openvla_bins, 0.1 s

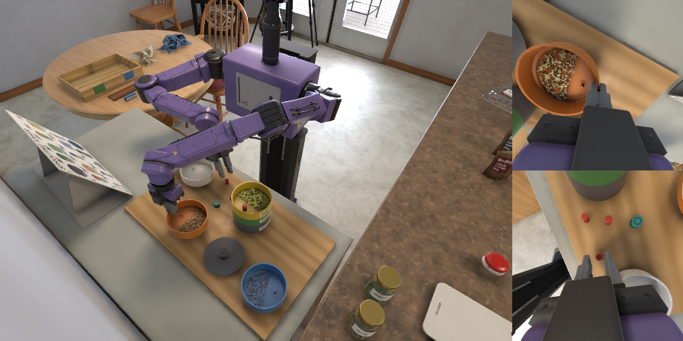R -113 6 1089, 25 85 47, -76 47 -45, 26. L -276 126 958, -2 68 73, -90 -33 28, 4. Base. Camera 878, 2 -68 -73

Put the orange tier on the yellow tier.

128 128 128 128 128 128 70 136 116 123 127 144 145 0 128 128 128
